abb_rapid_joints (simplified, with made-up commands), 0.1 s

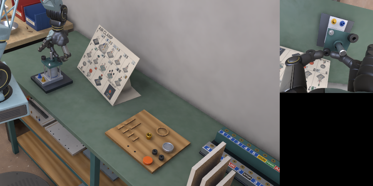R joints -18 19 17 129 -8 32 -69, 464 287 162, 0 0 -100, -34 94 0, 17, tips 0 -20 158, 30 124 157, 0 21 160, -30 123 158. Torso joints 567. Camera -99 -1224 1187, 48 63 -61, 84 -54 10
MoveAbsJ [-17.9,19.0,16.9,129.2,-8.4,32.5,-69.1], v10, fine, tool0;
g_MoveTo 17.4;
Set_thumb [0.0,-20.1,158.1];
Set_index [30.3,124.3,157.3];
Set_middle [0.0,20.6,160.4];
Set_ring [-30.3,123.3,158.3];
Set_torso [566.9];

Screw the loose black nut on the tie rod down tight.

MoveAbsJ [-19.8,18.9,14.9,129.1,-7.3,32.4,-62.0], v80, fine, tool0;
g_MoveTo 2.4;
Set_thumb [0.0,-10.2,151.2];
Set_index [30.3,117.5,163.1];
Set_middle [0.0,-0.4,148.7];
Set_ring [-30.3,118.8,161.9];
